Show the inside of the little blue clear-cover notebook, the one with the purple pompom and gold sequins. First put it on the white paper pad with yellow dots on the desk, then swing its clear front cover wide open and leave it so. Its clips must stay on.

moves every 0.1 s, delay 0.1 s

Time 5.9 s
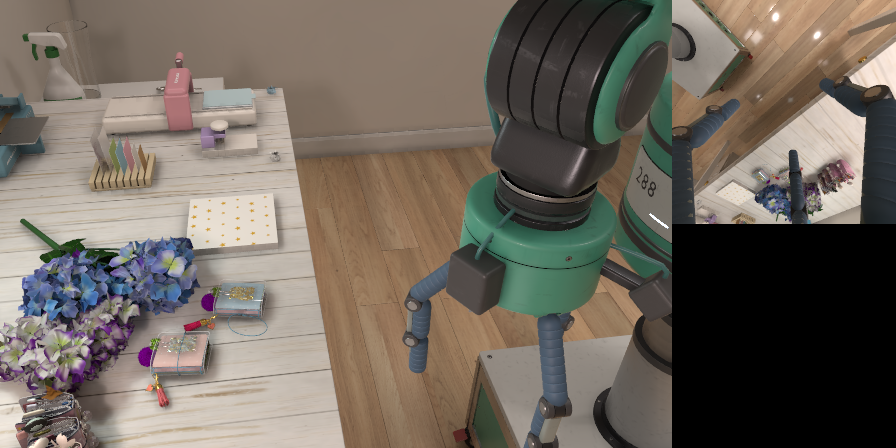C536 R532608337500600500513500401128e594438395

hold
R496501506500501500500
R489503515500503500495
R480505526500506500500
R472507536500508500497
R467508542500509500500
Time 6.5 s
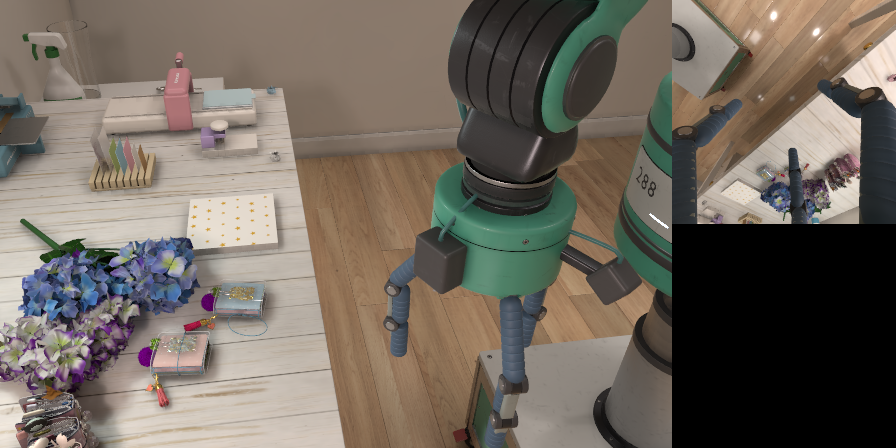C536 R526610345500600500507500400121e591438397

R465509545500509500497
R465509545501510500500
R465508545501510501497
R464508545501510501500
R464508545501509501497
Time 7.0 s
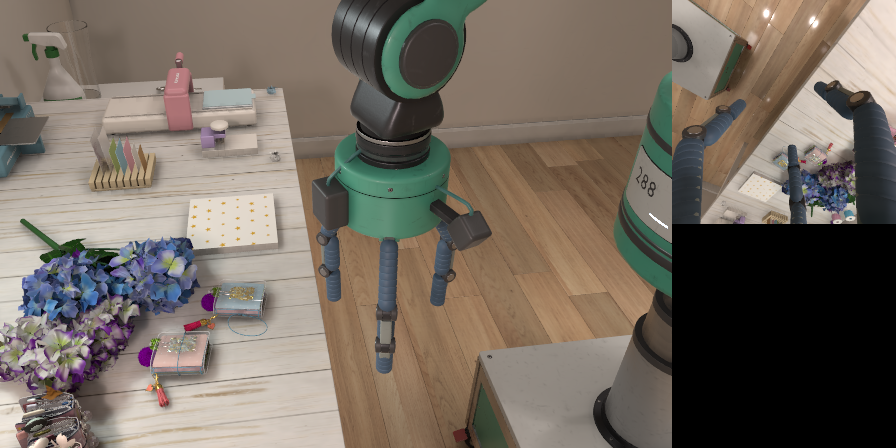C536 R508614369501600499490499401114e580441406

R464509544501509501500
R465508544501510501497
R464508545501510501500
R464509545501510501497
R464511544501509501500
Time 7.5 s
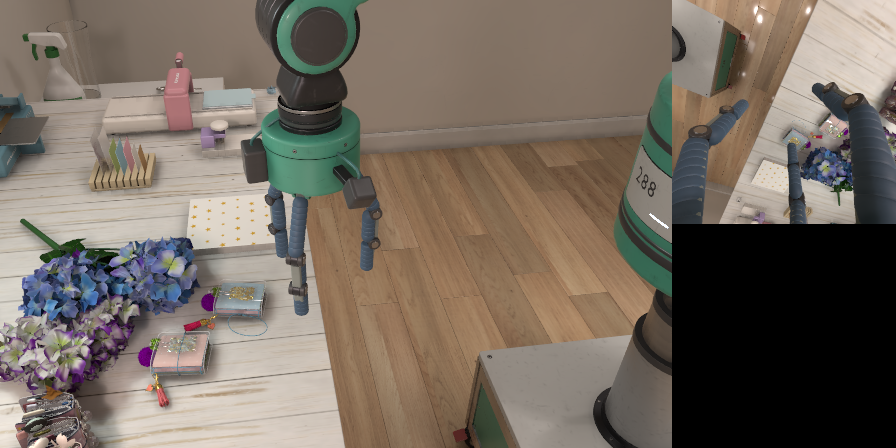C536 R490619393501600499472499404105e568447417

R464513543501509501497
R465519540501510500500
R467526537501511500496
R470534530501511501500
R474539522501511502500
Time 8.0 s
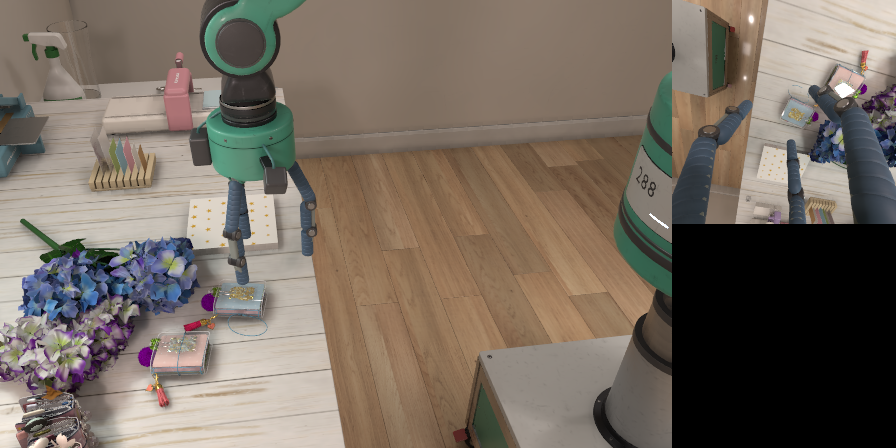C536 R472630414503600499455500411098e554457427

R481537513501510501500
R488530507501507501500
R494517502501504501500
R498506499
R499501499
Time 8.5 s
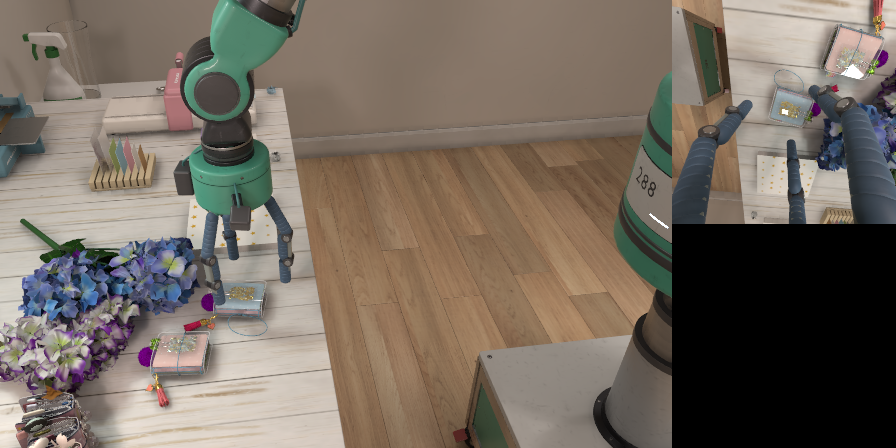C536 R465644419502600500444501417098e542470430

R500499500500500501500
R500500500
R500506500
R498515500
R497523501500499500500
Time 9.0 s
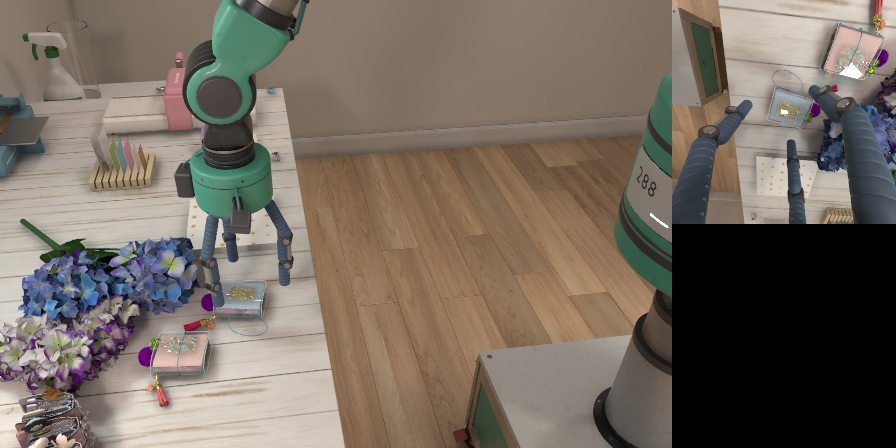C536 R465646419501600500444500417097e542471430

R498526501
R499524500
R500518500
R500510500
hold
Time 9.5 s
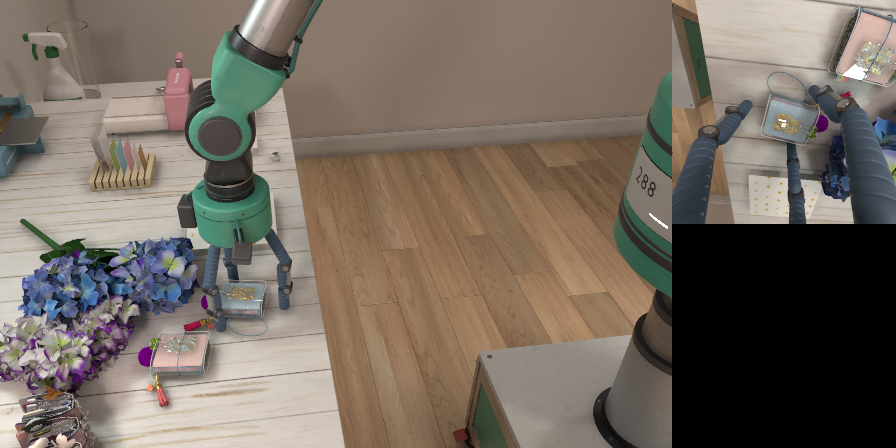C536 R464658419502600500444501417098e537480429

R500502500500500500497
R500502500500500500490
R500502500500500500490
R500502500500500500490
R501503501500500499481
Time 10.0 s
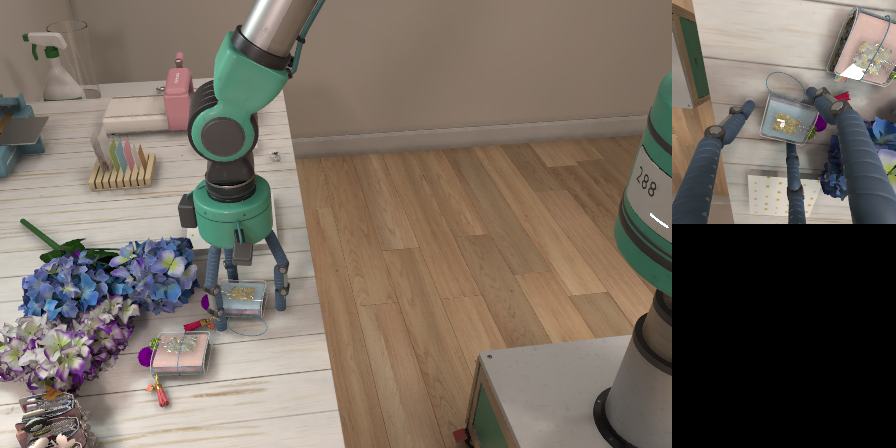C536 R464657419500600500444500417089e537479429

hold
hold
R502505501500500499497
hold
hold
R505495502
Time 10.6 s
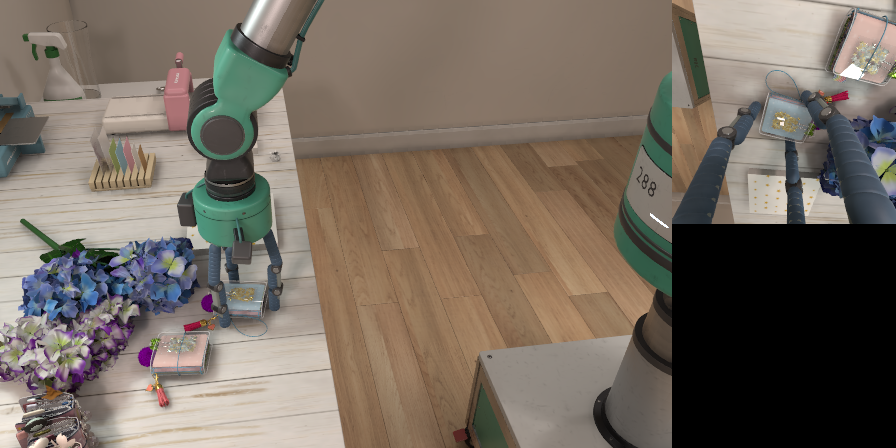C536 R463657419500600500444500417073e537479429

R508483503500498499500
R509466507500497499500
R510457513500496499500
R505461526500495499500
R499469539500495500500
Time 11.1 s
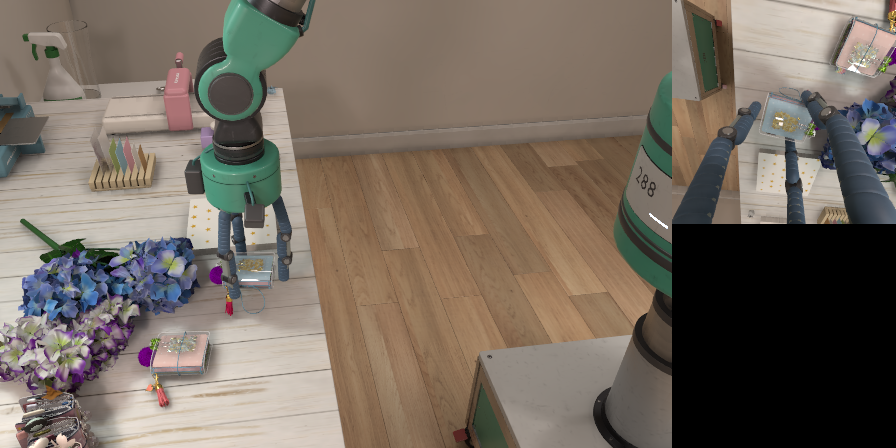C536 R468643423501600500448500414072e543469431

R492482549500495499500
R488492554500495499500
R484499555500496499500
R482501554501496500500
R481502550501496500500
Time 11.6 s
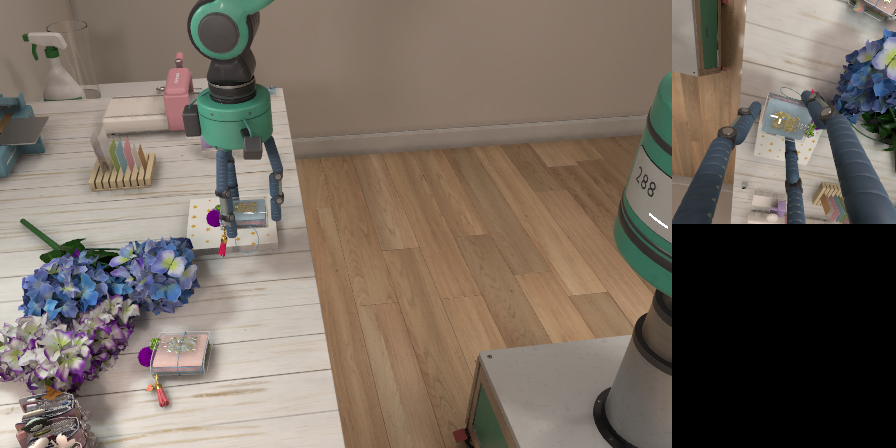C536 R462637450502600499456500410072e545465446

R481503545501496500500
R484503534
R489502522501498501500
R494501511
hold
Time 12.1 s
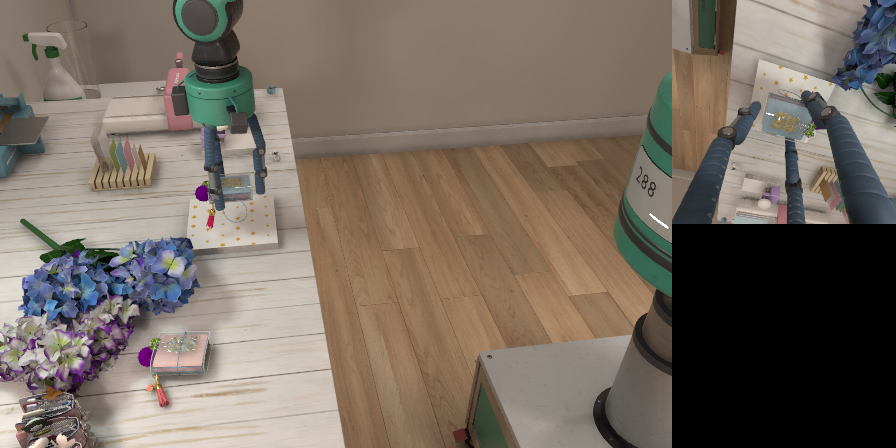C536 R455638468502600499461500408072e541471457

hold
hold
hold
hold
hold
